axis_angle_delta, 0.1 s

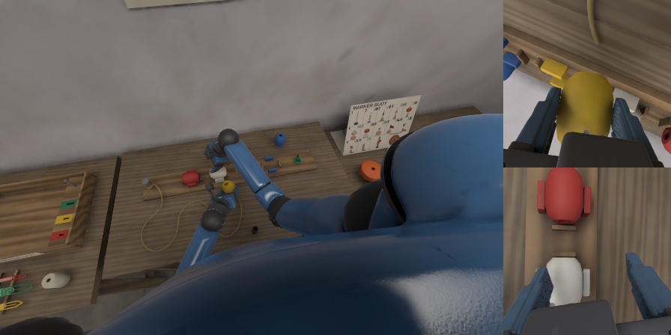R 576 -7 128, 27 41 -87, 95 2 31, 82. L 423 -48 87, 64 -41 -65, 27 91 -30, 57. Base. Camera 91 -24 855, 46 -18 -87, -36 -93 0

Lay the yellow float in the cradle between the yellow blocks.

right position: -0.1 -6.6 0.0; rotation: -0.66 -0.62 0.42 17.4
left position: 2.2 -2.3 0.6; rotation: -0.54 0.74 0.41 23.5; gripper: 5.1
base: 0.0 0.0 0.0
